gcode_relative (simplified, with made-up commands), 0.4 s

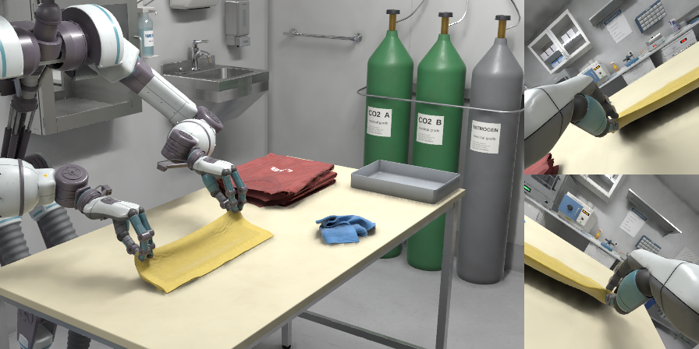R 686 -233 65, 50 0 -87, 87 2 50, 4, tips 22 47 151, 30 71 154, 5 72 154. L 666 147 71, 50 2 -87, -87 -2 -50, 0, tips 22 -45 154, 30 -65 156, 6 -63 155. Base. Camera 1883 -1396 764, -56 77 -29, 81 59 0

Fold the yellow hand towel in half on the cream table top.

T1 G91 G1 X-16.4 Y0.7 Z-14.1 A-0.2 B-2.5 C0.1 S0.4
T2 G91 G1 X-17.3 Y0.1 Z-15.9 A0.2 B-2.5 C0.0 S0.0
